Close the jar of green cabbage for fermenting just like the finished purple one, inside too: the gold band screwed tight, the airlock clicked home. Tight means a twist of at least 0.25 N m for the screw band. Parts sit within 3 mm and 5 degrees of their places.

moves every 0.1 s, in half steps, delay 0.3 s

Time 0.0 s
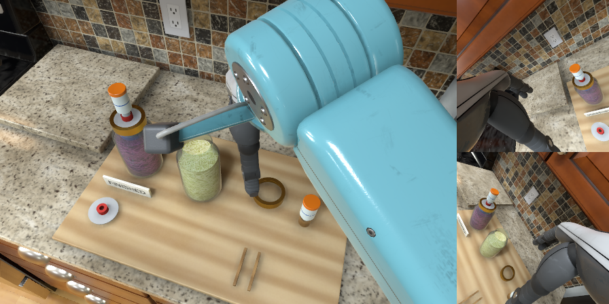C553 R506578311500600500492500600096t515488623i521606624m504606625e543558229 L417575333500600500508500400096t515512623i521394624m504394625e354552284

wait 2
R507502499500502503500
R517508500501504507500
R527514499501508510500
R534522501500510514500
R535528505500510520500e531562506
R532538508498508521500e535576516
R527546513498508521500e532582525
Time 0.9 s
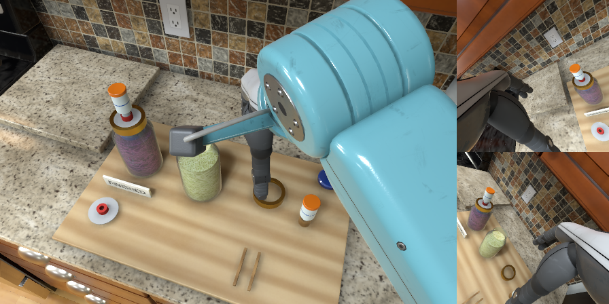C553 R511581311493600501497499600096t515488623i521606624m504606625e546564228 L417575333500600500508500400096t515512623i521394624m504394625e354552284

R512552521497506523500e528584537
R494554531495500521500e520582553
R474554539493496518500e513580571
R455550546493492515500e503576586
R434540550494488508500e490562599 Le500500500
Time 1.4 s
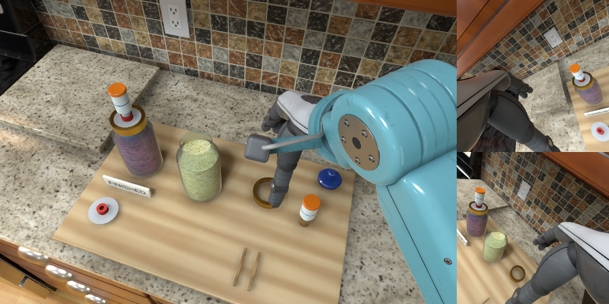C553 R515591315474597500502501600096t515488623i521606624m504606625e553582234 L417575333500600500508500400096t515512623i521394624m504394625e354552284

R417530549494486503500e480544606
R402514548499482496500e465524614
R395506543500482489500e456506612
R392494535502482484500e452484600
R395486526506484480500e447472590
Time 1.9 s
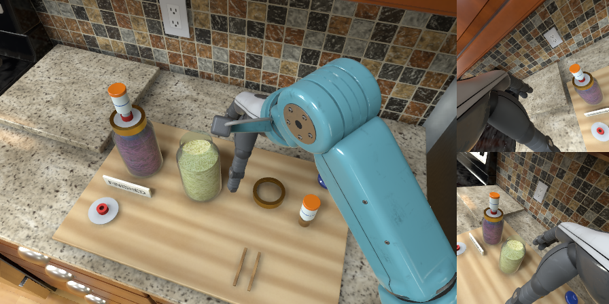C553 R499602327466594491492507599096t515488623i521606624m504606625e552599257 L417575333500600500508500400096t515512623i521394624m504394625e354552284

R403482518509486478500e445464578
R414482511510490476500e446460566
R426480507510492479500e452456549
R439482503512494480500e455456537
R455484502510496485500e466464528
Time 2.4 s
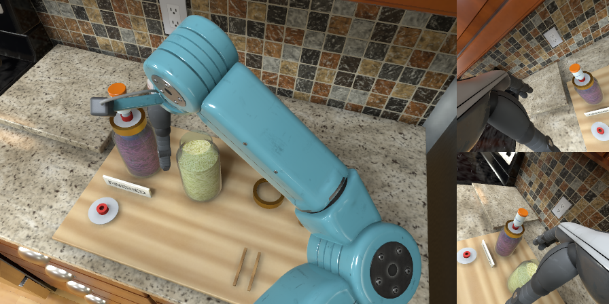C553 R473599334484598491479505598096t515488623i521606624m504606625e538595283 L417575333500600500508500400096t515512623i521394624m504394625e354552284

R467490501507496487500e474474517
R480494502504498493500
R492496500
hold
R501500499
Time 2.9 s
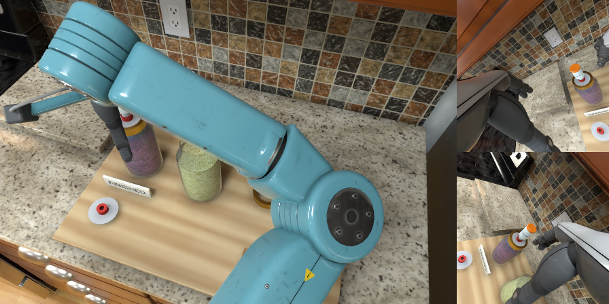C553 R460595335500600500475500597096t515488623i521606624m504606625e527584292 L417576333500600500508500400096t515512623i521394624m504394625e354552284

hold
hold
hold
Ri498500500m500487500
Ri496500500m500461491
Ri495500500m501444468
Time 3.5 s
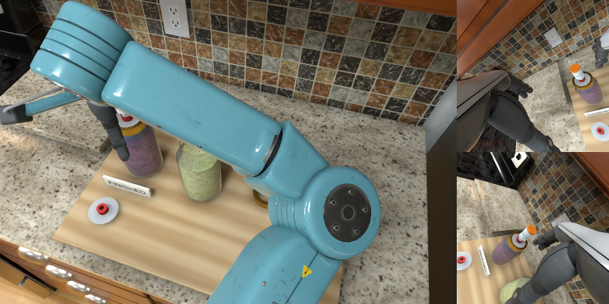C553 R460595335500600500475500597096t515488623i521606624m504606625e527584293 L417575333500600500508500400096t515512623i521394624m504394625e354552284

Rm502454454
Ri498500500m502478461
hold
Rm500499493
hold
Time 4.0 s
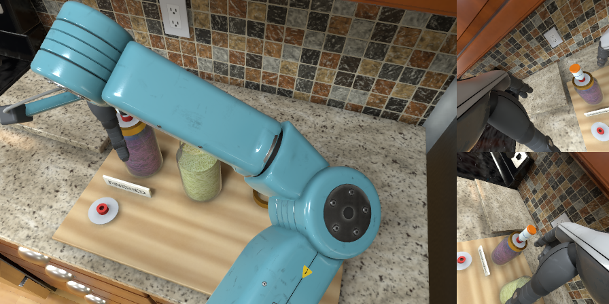C553 R460595335500600500475500597071t515488623i516604624m506544582e527584293 L417575333500600500508500400096t515512623i521394624m504394625e354552284

R508506503t500504501i500496501m500500499 L493504504
R532518508500498500500t500508502i500492502m500500499 L474516514
R559532512500496500500t500504501i500496501 L453530526
R580546517500496500500t500505501i500495501 L436540534
R589552520500496500500t500513502i500487502m500500498 L426546538
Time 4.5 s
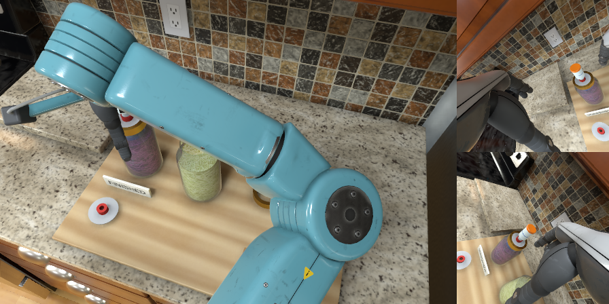C553 R461596335500600500475500597068t515490624i516603625m506544575e527584292 L416576334500600500508500400096t515512623i521394624m504394625e354552284

R593552521500496500500t500501500i500499500m500500501 L423548541
R596552522500496500500t500502499i500498499m500500501 L423548541e439532500
R596554522501494499500t500505499i500495499 L429544538e443530496
R597554520t500508499i500491499 L437538533e455526496
R594554520500496500500t500510500i500490500 L451530525
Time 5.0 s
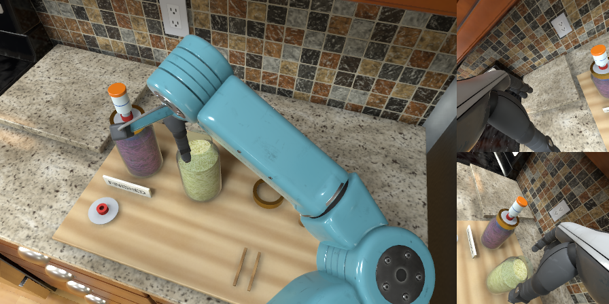C553 R483608340500600500471500596054t515499625i516593626m506543574e540594280 L398587343500600500508500400096t515512623i521394624m504394625e339560286

R594554520500496500500t500510500i500490500 L467520518
R596554522500494500500t500510500i500495500 L484510510
R597554520t500502500i500496500
R596554522500496500500t500502500
R594552520501496499500i500497500
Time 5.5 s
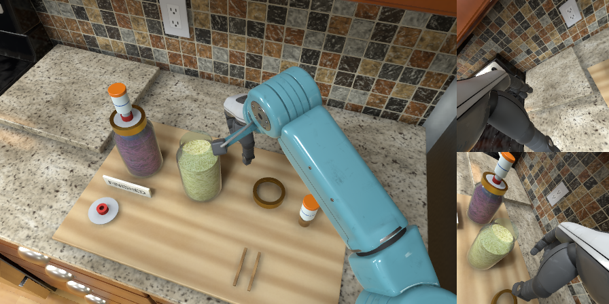C553 R508623346500600500466500594035t515511625i516580626m506543574e549599265 L385595350500600500508500400096t515512623i521394624m504394625e328566286

R594554520501496499500t501512498i501487498m500500498
R596554522501496499500t500502500i499500500m501500500
R596554522500494500500i499503500
R593552521500494500500m500500501e490506527
R589550520501496499500e487506535
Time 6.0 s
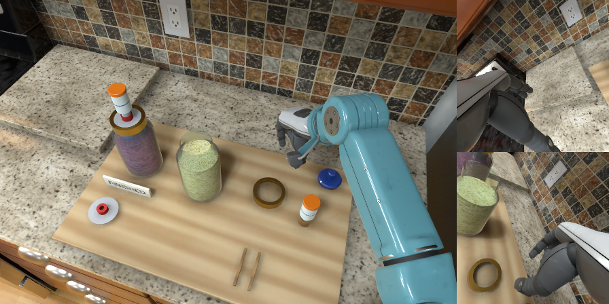C553 R533637352500600500463500593023t516520624i516571625m506543573e551601260 L384595350500600500508500400096t515512623i521394624m504394625e328566286

R580542517503496497500e482516539
R563538514e479516542
R544528511
R521512505499500499500
hold
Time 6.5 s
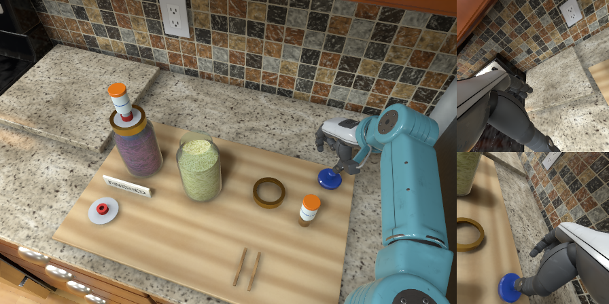C553 R556650357499600501458499591029t515516625i515577625m506543574e548605268 L385595350500600500508500400096t515512623i521394624m504394625e328566286

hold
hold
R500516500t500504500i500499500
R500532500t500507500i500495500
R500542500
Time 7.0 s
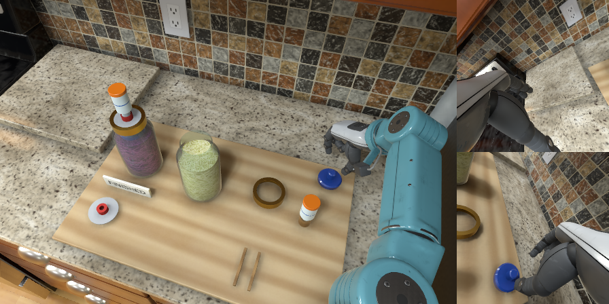C553 R560652358500600500458500591029t515516625i515577625m506543574e545606273 L384595350500600500508500400096t515512623i521394624m504394625e328566286

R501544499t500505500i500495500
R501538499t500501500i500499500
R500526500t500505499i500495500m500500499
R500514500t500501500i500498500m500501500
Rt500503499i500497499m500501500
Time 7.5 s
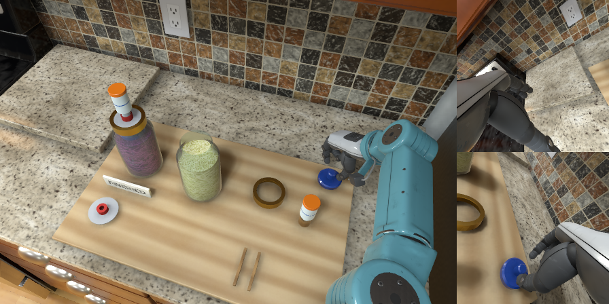C553 R560661358500600500458500591019t515524625i515572625m506543574e544609273 L384595350500600500508500400096t515512623i521394624m504394625e328566286

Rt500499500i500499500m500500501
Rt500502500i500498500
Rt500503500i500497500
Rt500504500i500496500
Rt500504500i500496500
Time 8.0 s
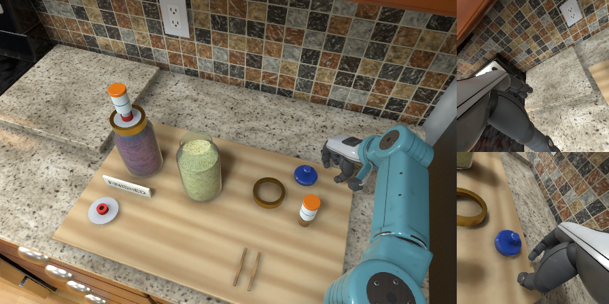C553 R560664358500600500458500591015t516526624i515569625m506544574e544610273 L384595350500600500508500400096t515512623i521394624m504394625e328566286

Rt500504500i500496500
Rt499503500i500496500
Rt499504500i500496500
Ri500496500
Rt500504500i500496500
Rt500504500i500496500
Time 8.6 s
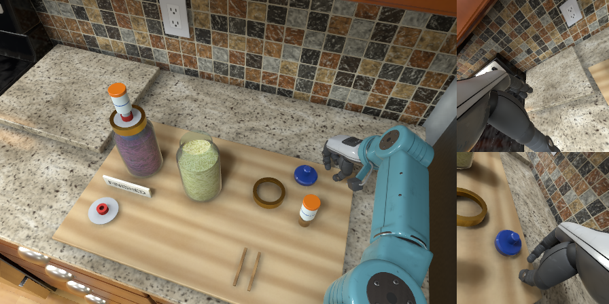C553 R560664358500600500458500591006t516532624i516563625m506544575e544610273 L384595350500600500508500400096t515512623i521394624m504394625e328566286

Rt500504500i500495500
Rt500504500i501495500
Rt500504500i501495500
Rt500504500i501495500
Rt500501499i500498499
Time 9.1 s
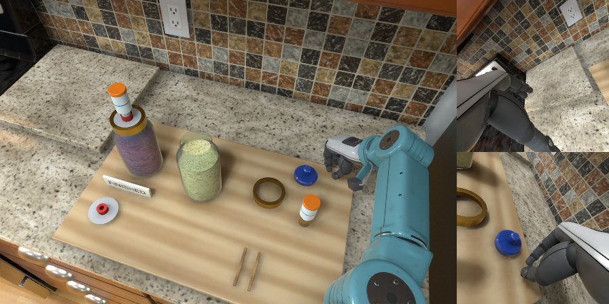C553 R560664358500600500458500591000t515537624i516557626m506544575e544610273 L384595350500600500508500400096t515512623i521394624m504394625e328566286

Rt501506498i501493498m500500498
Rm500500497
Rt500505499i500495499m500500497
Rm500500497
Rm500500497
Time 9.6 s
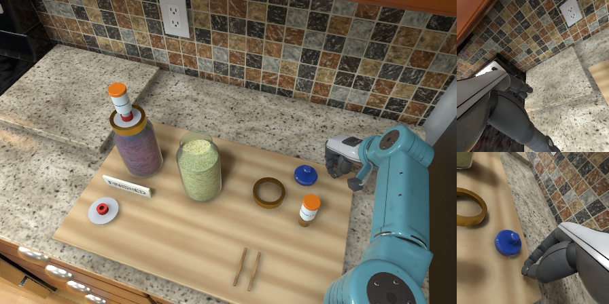C553 R560664358500600500458500591000t515540624i517552625m506544574e544610273 L384595350500600500508500400096t515512623i521394624m504394625e328566286

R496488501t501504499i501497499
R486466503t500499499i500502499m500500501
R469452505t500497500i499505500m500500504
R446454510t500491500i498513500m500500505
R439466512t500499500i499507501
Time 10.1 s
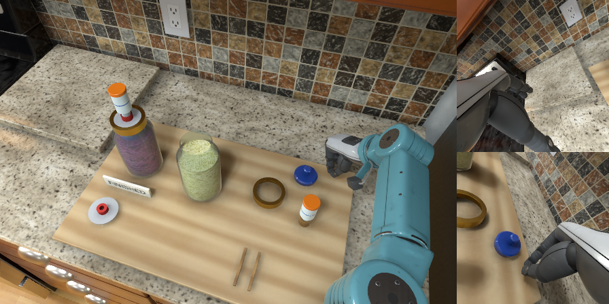C553 R560662358500600500458500591000t515540625i517551626m506544569e544610273 L385595350500600500508500400096t515512623i521394624m504394625e328566286

R446476510t500495500i499507499 L500500500
R466486505t500492500i499509499
R486494503t500490500i499510499
Ri500508500
hold
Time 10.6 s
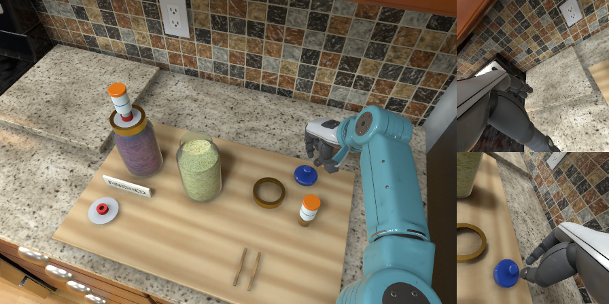C553 R547652360500600500458500591003t515533625i516560626m506544574e546607270 L384595350500600500508500400096t515512623i521394624m504394625e328566286

hold
R500516500
R500532500
R500544500
R501544499
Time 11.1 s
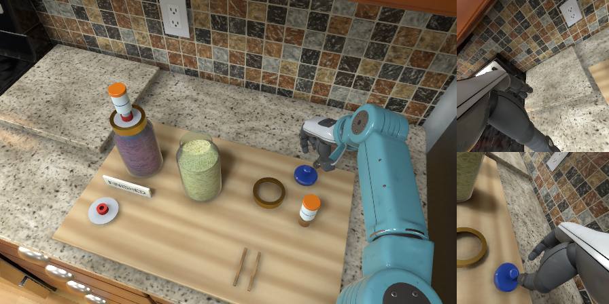C553 R546653361500600500458500591016t515525624i516569625m506544574e546607270 L384595350500600500508500400096t515512623i521394624m504394625e328566285

R500538500
R500526500
R500514500
hold
hold
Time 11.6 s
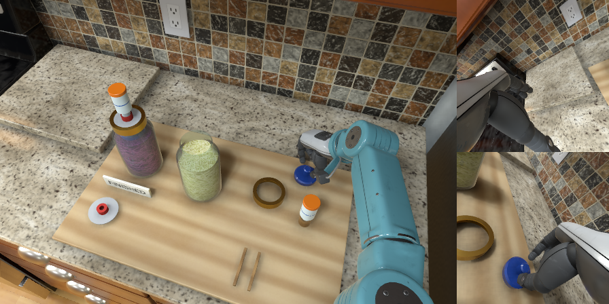C553 R546663361500600500458500591017t515525624i516569625m506544574e546610270 L384595350500600500508500400096t515512623i521394624m504394625e328566286

Rt500504500i499497500
Rt500506500i499495500
Rt500506500i500495500
Rt500505500i500494500
Rt501500500i501494500
Rt500499500i501494500
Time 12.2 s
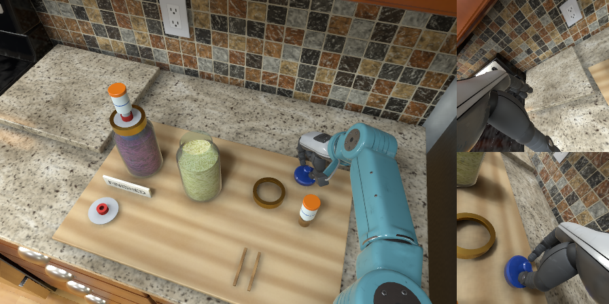C553 R546664361500600500458500591011t515529625i515566626m506544574e546610270 L384595350500600500508500400096t515512623i521394624m504394625e328566285

Rt500502499i500498499
Rt500507498i500496498m500500499
Rt501512497i501493497m500500497
Rt501512497i501490497
Rm500500497
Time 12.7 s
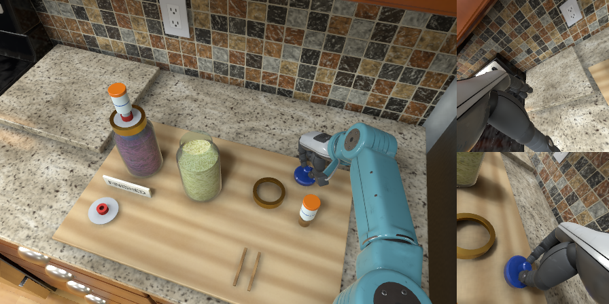C553 R546664361500600500458500591007t515530624i516560625m506544574e546610270 L384595350500600500508500400096t515512623i521394624m504394625e328566285

Ri502490497m500500497
Rm500500497
Rm500500497
hold
Rm500500497
R500490500
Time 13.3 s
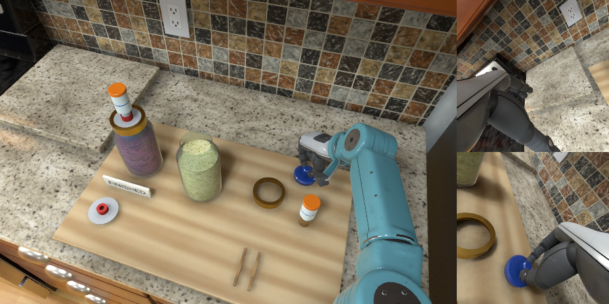C553 R546664361500600500458500591005t515532624i516560625m506544569e546610270 L385595350500600500508500400096t515512623i521394624m504394625e328566285

R500472500m500500497e504482499
R496448499
R492426497m500501497
R482412498
R468404498
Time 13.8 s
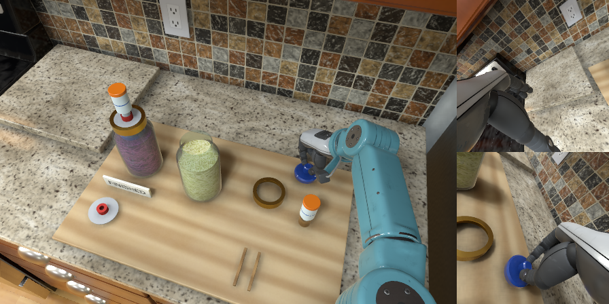C553 R546660361500600500458500591005t515532624i516560625m507544565e546609270 L385595350500600500508500400096t515512623i521394624m504394625e328566286

R451408495
R436416492
R422430492
R412440493
R407448493
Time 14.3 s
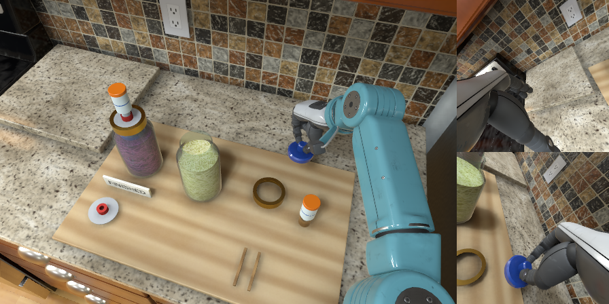C553 R536635359500600500458500591005t515532624i516560625m507545563e547602269 L385595350500600500508500400096t515512623i521394624m504394625e328566286

R404452490
R404456490e488482522
R403456491
R404456490t502510497
R401456490
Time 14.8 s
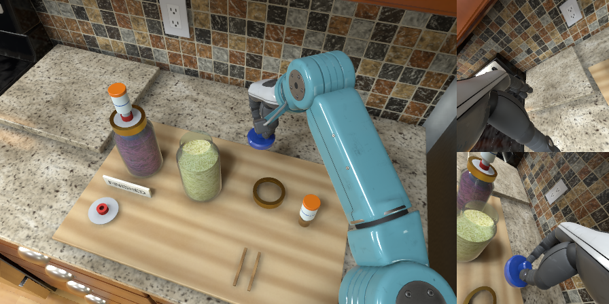C553 R514622357500600500458500591005t515532624i516560625m507545563e546600271 L385595350500600500508500400096t515512623i521394624m504394625e328566286

R410470490
R421498493
R445522495
R473534498
R493528498
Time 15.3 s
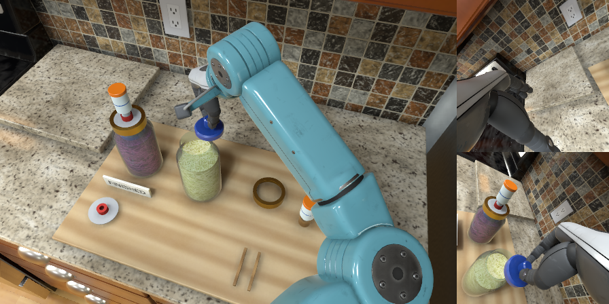C553 R488613354500600500459500591005t516532624i516560625m507545563e540596281 L384595350500600500508500400096t515512623i521394624m504394625e328566286

R500514500
R500504500
R500500500
hold
hold
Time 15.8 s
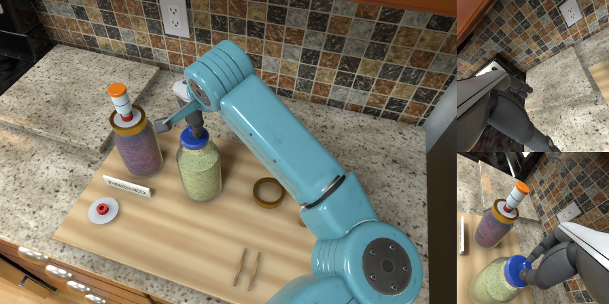C553 R484619353500600500458500591005t516532624i516560625m507545563e539598282 L385595350500600500508500400096t515512623i521394624m504394625e328566286

R501502501
R501506501
R501512501
R500516500
R500522500
R500528500
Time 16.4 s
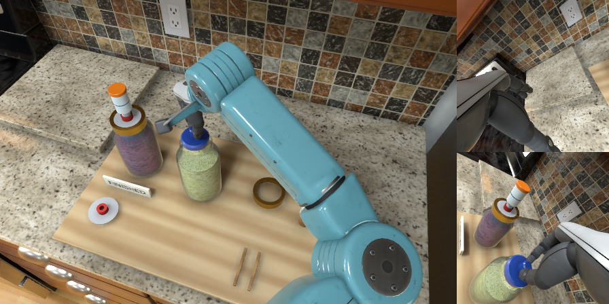C553 R484620354500600500458500591005t516532624i516560625m507545563e540598281 L384595350500600500508500400096t515512623i521394624m504394625e328566286

R500532500
R500532500
R500528500
R499524499
R500518500
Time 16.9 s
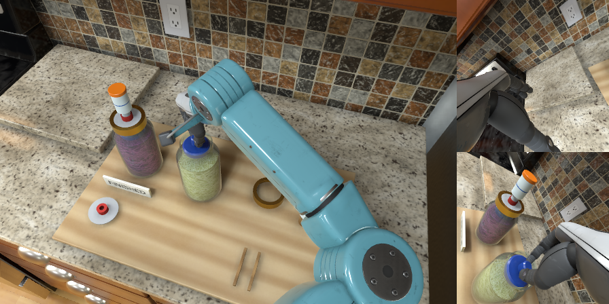C553 R484627354500600500458500591005t516532624i516560625m507545563e540600280 L384595350500600500508500400096t515512623i521394624m504394625e328566286

R500514500
hold
hold
hold
R500502500t501505499i500495499
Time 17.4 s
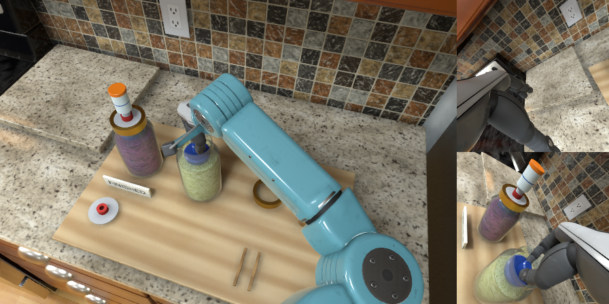C553 R484632354500600500458500591005t516532624i516560625m507545563e541602279 L384595350500600500508500400096t515512623i521394624m504394625e328566286

Rt500501500i500500501
Rt500499500i500501500
Rt500498500i500501500
Rt500498500i500502499
Rt500498500
Ri500503500
hold
R499498501t500498500i499504501
R499496501t500497500
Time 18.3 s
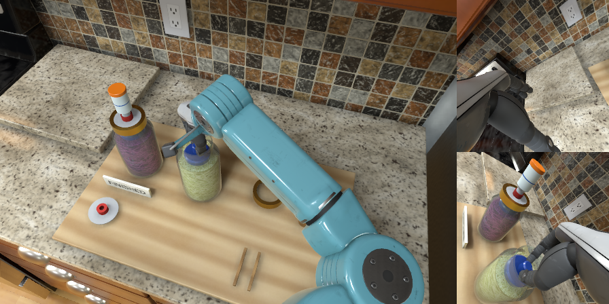C553 R484632354500600500458500591008t515530624i516561625m507545563e541602279 L385595350500600500508500400096t515512623i521394624m504394625e328566286

R499490501i499505500
R500482500i500505500
R497474500t500495500i500509500m500500502
R489464497i500505500m500499506e494480508
R469474491t500495500i500504500
R438504482t500494500i500505500m500500506
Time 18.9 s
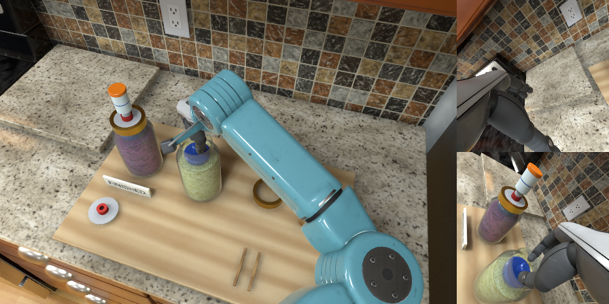C553 R484629354500600500458500591015t515527624i516568625m507545563e541601280 L384595350500600500508500400096t515512623i521394624m504394625e328566286

R417528477t500494500m500500506
R410536476t500494500i500505500
R411538474m500499503
R411538474
R410538476
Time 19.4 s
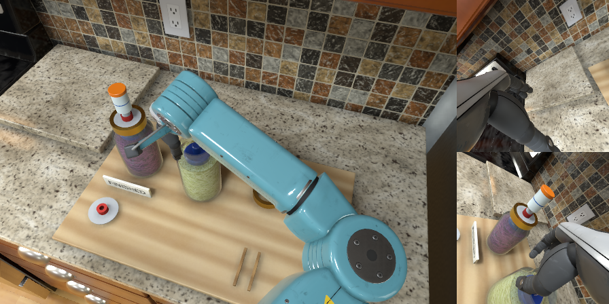C553 R470629350500600500458500591025t515519624i516575625m507544572e537600284 L384595350500600500508500400096t515512623i521394624m504394625e328566286

R410540476e450512543
R411542474
R414544474
R420550477
R432554482
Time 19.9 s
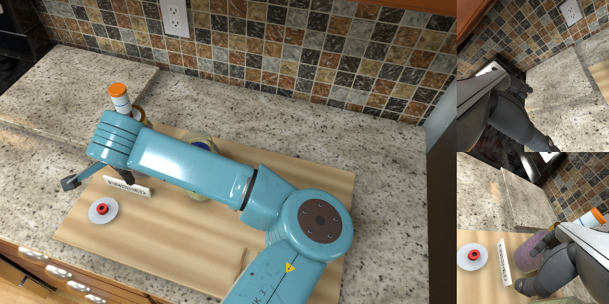C553 R447639343500600500458500591029t515516624i516577625m507543574e526604295 L384595350500600500508500400096t515512623i521394624m504394625e328566286

R451552486
R472546491
R487532496
hold
R500504500
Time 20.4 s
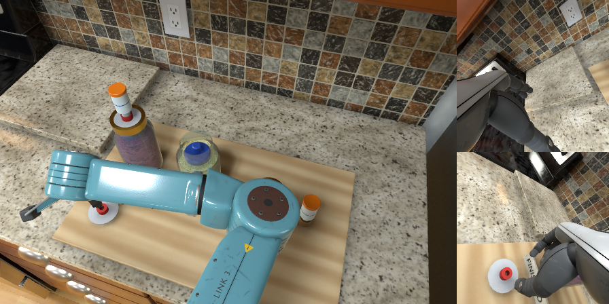C553 R429652338500600500458500591029t515516624i516577625m507543574e513611302 L384595350500600500508500400096t515512623i521394624m504394625e328566286

hold
hold
R501518501t500504500i500498500
R501536501t500505500i500495500
R501546501e501516496
R500548500499500499500i500498500
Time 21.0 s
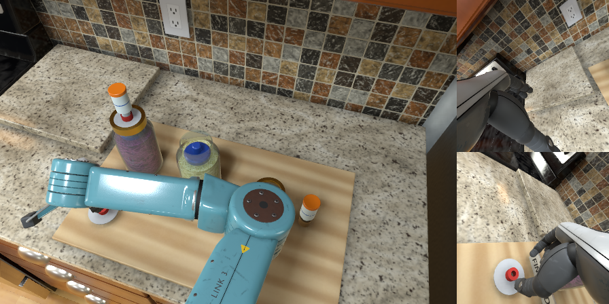C553 R428655337500600500458500591029t515516624i516577625m507543574e511614302 L384595350500600500508500400096t515512623i521394624m504394625e328566286

R500542500t500506499i500494499m500500498
R500530500t500499500i500499500m499500500
R500516500t500504499i500495499m500500499
Rt500498501i500502501m500500501
hold
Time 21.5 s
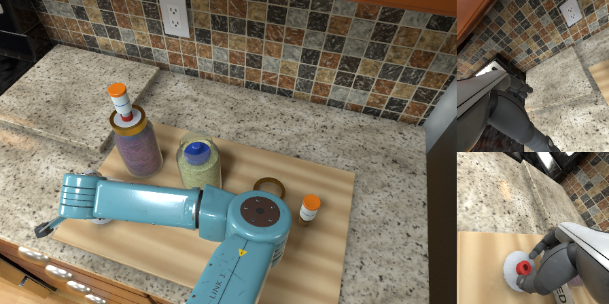C553 R429667337501600499458501591018t515523624i516570625m507543573e511618301 L384595350500600500508500400096t515512623i521394624m504394625e328566286

Rt500500501i500500501
Rt500505500i500496500
Rt500506500i499495500
Rt500505500i500494500
Rt500505500i500494500
Rt500499500i501494500
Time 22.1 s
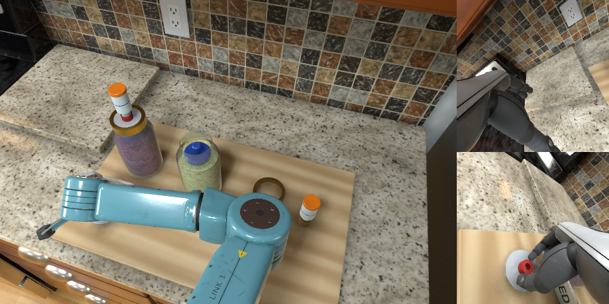C553 R429668338500600500458500591016t515525624i515569626m506543574e511620301 L384595350500600500508500400096t515512623i521394624m504394625e328566286

Rt500499500i501493500
Ri500495500
R501504499t500508498i500494498
Rt501514497i501491496m500500497
Rt501517496i502487495
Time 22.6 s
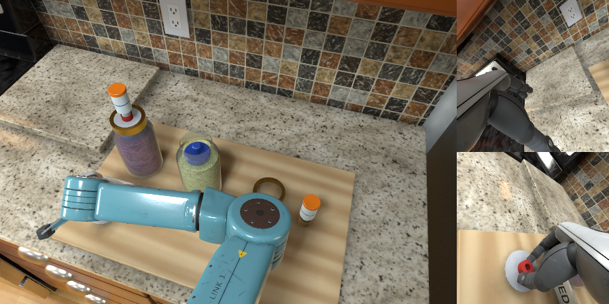C553 R428668338500600500458500591012t515526625i516562627m506543574e511619301 L384595350500600500508500400096t515512623i521394624m504394625e328566286

Rt501515496m500500497
R501502499500500500500m500500497
Rm500500497
Rm500500497
hold
R500492500m500500497
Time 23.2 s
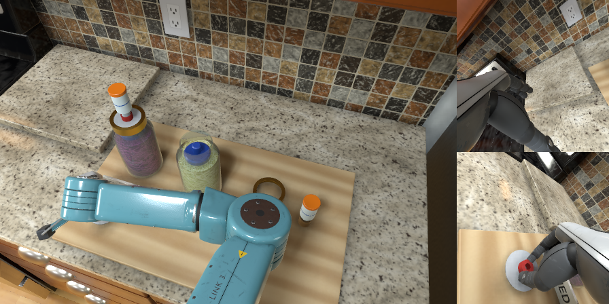C553 R429668337500600500458500591009t515529624i515562625m507543570e512620301 L384595350500600500508500400096t515512623i521394624m504394625e328566286

R500474500
R501448501
R504426501m500501497
R510410504
R517400506e510444504
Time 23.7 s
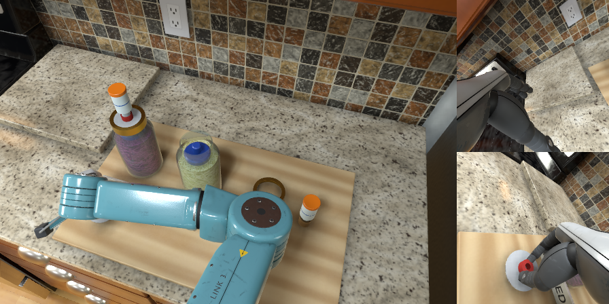C553 R429664337500600500458500591009t515529624i515562626m507544566e512619301 L385595350500600500508500400096t515512623i521394624m504394625e328566286

R531400509e520440498
R544404511e528446489
R558414517e536456482
R570424521
R582436524
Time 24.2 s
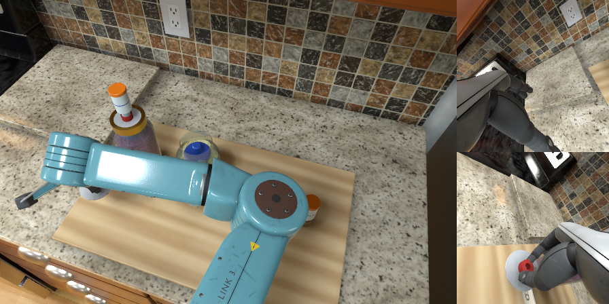C553 R434640339500600500458500591009t515529624i515562626m507545563e514606302 L384595350500600500508500400096t515512623i521394624m504394625e328566286

R589446526
R594458526
R597464529
R598468530
R599470527
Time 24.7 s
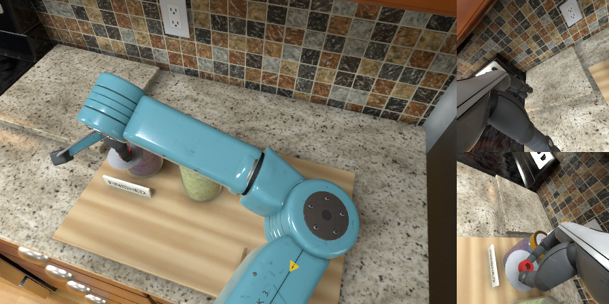C553 R454622345500600500458500591009t515529624i515562626m507545563e526598295 L384595350500600500508500400096t515512623i521394624m504394625e328566286

R590486524e533492462
R576512521e526502469
R553532515e522510474
R527540508e512516486
R508530503e507512490
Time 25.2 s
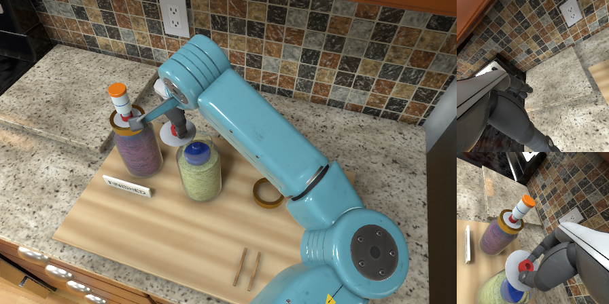C553 R479616352500600500458500591009t515529624i515562626m507545563e537596285 L385595350500600500508500400096t515512623i521394624m504394625e328566286

R500516500
hold
hold
hold
R500502500
